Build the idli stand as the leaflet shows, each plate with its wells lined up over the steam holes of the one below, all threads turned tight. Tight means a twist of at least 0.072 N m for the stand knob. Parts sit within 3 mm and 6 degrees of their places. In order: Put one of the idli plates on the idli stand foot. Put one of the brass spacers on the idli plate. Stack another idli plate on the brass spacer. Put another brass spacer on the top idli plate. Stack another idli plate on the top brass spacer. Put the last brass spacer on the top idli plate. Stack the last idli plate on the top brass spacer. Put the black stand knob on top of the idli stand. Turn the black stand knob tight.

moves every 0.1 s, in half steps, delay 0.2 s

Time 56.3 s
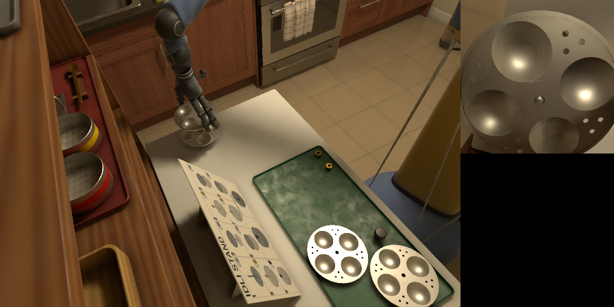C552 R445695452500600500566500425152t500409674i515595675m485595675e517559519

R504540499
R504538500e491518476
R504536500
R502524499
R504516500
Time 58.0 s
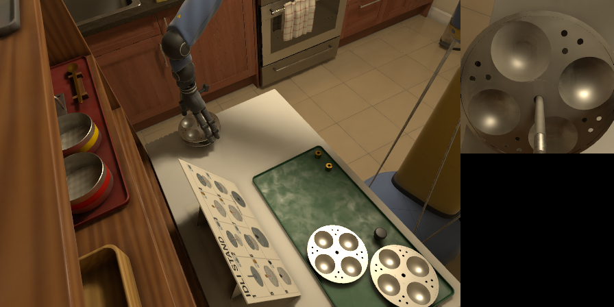C552 R445711452499600500566500425152t500399669i515595675m485596675e515565513

Rt500495498
hold
hold
R507494495
R510488492
R512478491t500501501
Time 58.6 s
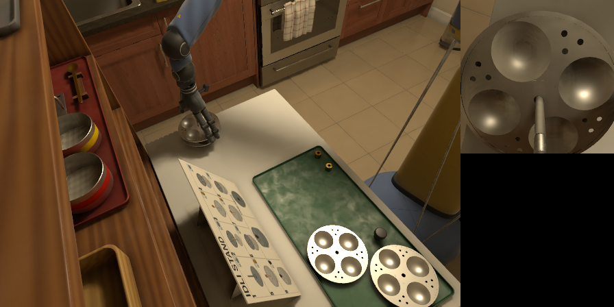C552 R445711452500600500566501425152t500388664i515595675m485595675e515565513

R509468495t500502502
R506460498
R504458499
R502470499t500501501
Rt500501501
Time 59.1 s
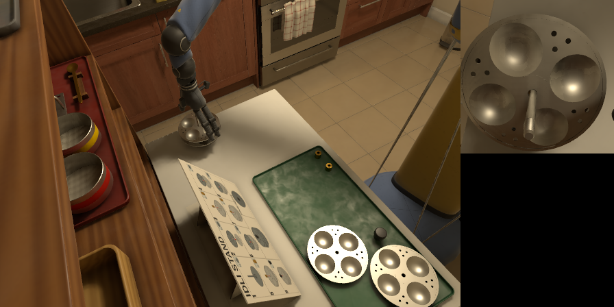C552 R446705450499600500566501425152t500389665i515595675m485595675e516563515

hold
hold
R504474500t500517509i500489503m500489503
R506450500500502500500t500530510i500481503m500481503
R509426496500508500500i500482503m500482503
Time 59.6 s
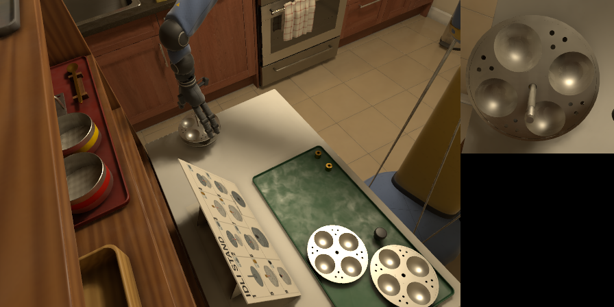C552 R446702450500600500566500425152t500390666i515595675m485595675e516561516

R520420492500514500500t500518504i500486501m500486501
R550444479500520500500t500508501i500488500m500487500e507480517
R582478464499522498500t500505501i500488500m500488500
R601502456501520497500t500503500i500488500m500488500
R604512457499520498500t500505499i500488500m500488500
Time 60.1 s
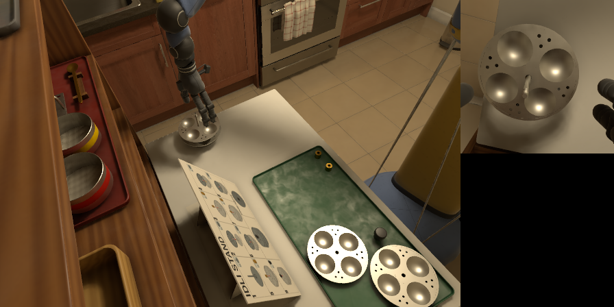C552 R451687448499600500559501419129t500421677i515572678m485572678e519556523

R604516457499520498500t500507499i500488500m500488500
R602518458499518498500t500511500i500488500m500488500
R604518457499518498500t500512500i500488500m500488500
R603516456499520498500t500512500i500488500m500488500e497512493
R601516456499520498500t500511500i500488500m500488500e492508484
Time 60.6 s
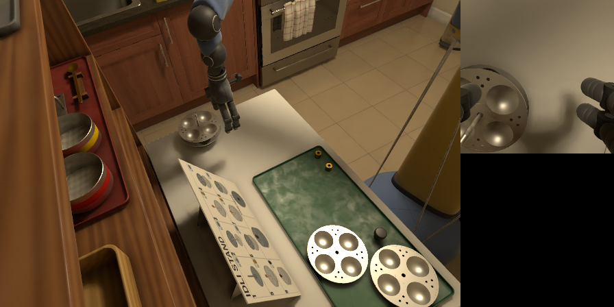C552 R476690437499600501543501410102t500430676i515554678m485554678e520558525

R601516456499518498500t500510500i500489500m500489500
R602518458499518498500t500510500i500495500m500495500
R604518459499518498500t500511500i500496500m500496500
R602518458500520500500t500512500
R602518458500520500500t500512500
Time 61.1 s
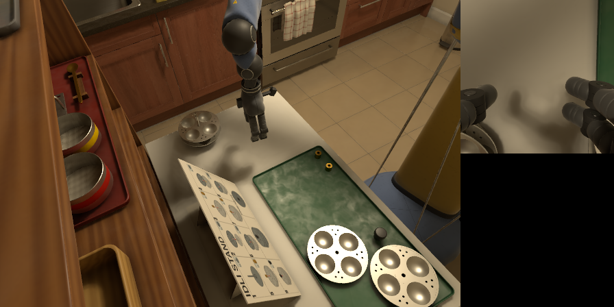C552 R502695426500600501527501404069t500447677i515539678m485538678e518561521

R601516456497518499500t500505499i500494499m500495499e488526464
R602516458497518499500t500502500i500499500m500499500e487524460
R602518458499520498500t500505499i500496499m500496499
R602518458499520498500t500513498i500493499m500492499
R604518457500518500500t500502500i500502500m500502500
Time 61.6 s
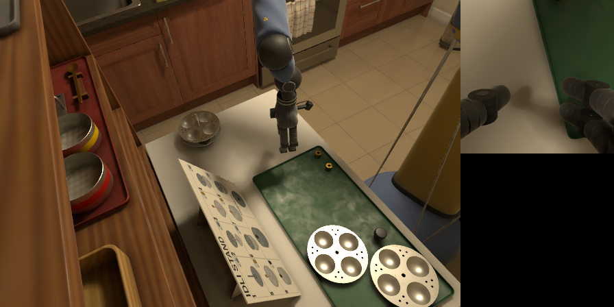C552 R528701414499600500509500400053t500459676i515534678m485535678e515568511

R600516459500518500500t500498501
R594516461499518498500m500506501e490538435
R585512465499516498500
R568510471500512500500
R552508480500510500500
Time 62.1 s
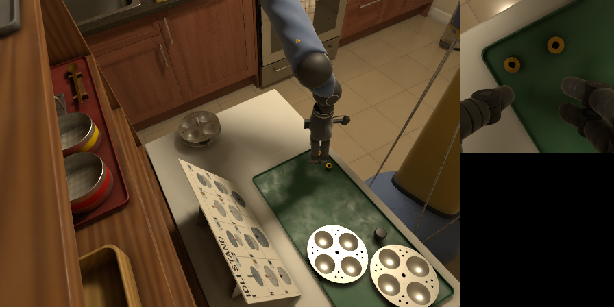C552 R553706404500600500492500400050t500463676i515535678m485536678e511579494

R530502488
hold
hold
hold
hold
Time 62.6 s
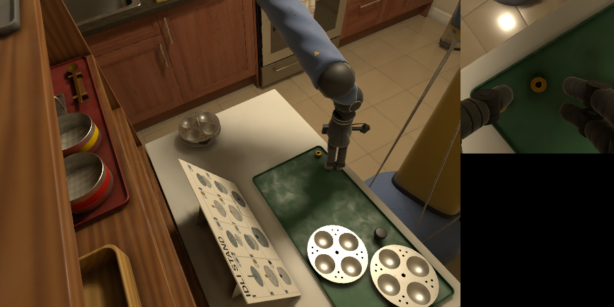C552 R564708399500600500485500401052t500462677i515536678m485536678e510585485

hold
R504500499
R502500499
R502498499
hold
hold
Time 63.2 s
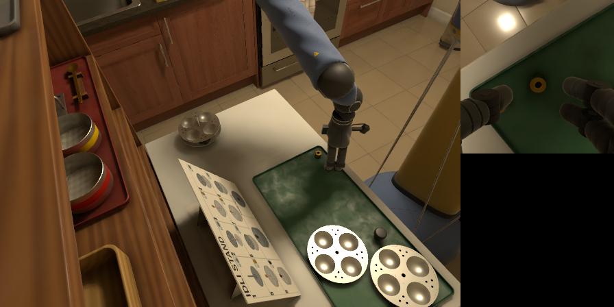C552 R564708399500600500485500401052t500462677i515536678m485536678e510585485

R502510499t500504500i500497500m500496500
R503522501t500505500i500496500m500495500
R503528501t500505500m500495500
R503528501t500505500i500496500m500495500
R502526499t500505500i500496500m500495500
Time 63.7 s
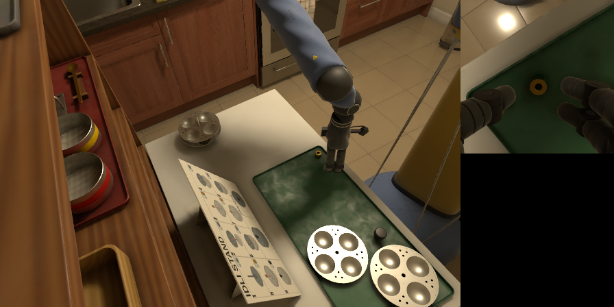C552 R564711399500600500485500401045t500466677i515534678m485533678e510586485

R503524501t500505500i500496500m500495500
R503520501t500505500i500496500m500495500
R503518501t500505500i500496500m500495500
R502514499t500505500i500496500m500495500e501500502
R502510499t500505500i500496500m500495500
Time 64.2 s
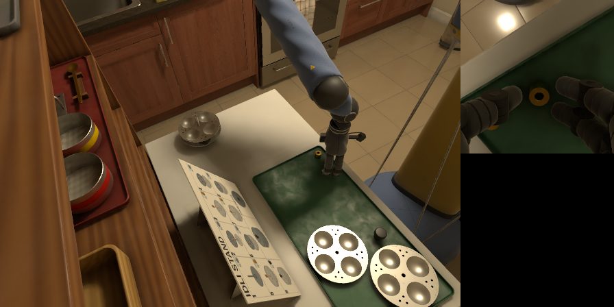C552 R564718399500600500485500401032t500473677i515528678m485526678e512590485

Rt500505500i500496500m500495500
Rt500505500i500496500m500495500
Rt500505500i500496500m500495500
Rt500505500i500496500m500495500
Rt500505500i500496501m500495500
